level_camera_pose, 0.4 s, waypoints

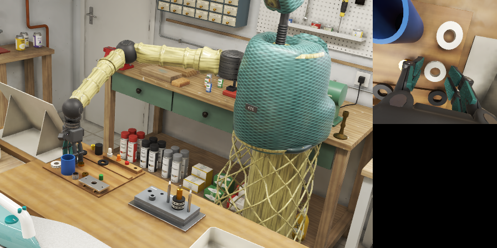R -408 1014 1893, 0 100 1, -72 0 70, 61. Camera 1042, 4 39 92, 100 -9 0
R398753723500600501428500570061

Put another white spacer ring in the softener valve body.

R398754723500600500428500570042
